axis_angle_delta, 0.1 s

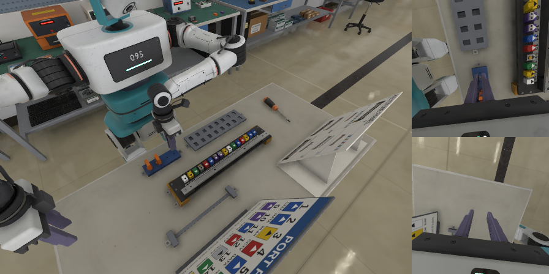R 419 -430 183, 0 0 -100, -100 7 0, 40. L 310 -36 70, 0 0 -100, 99 -12 0, 8. Base. Camera 750 -260 679, -47 45 -76, 70 71 -1

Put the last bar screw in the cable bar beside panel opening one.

right position: 0.0 0.0 0.0
left position: 0.5 0.8 3.2; rotation: 0.00 0.00 1.00 4.0; gripper: 0.0
base: 0.0 0.0 0.0
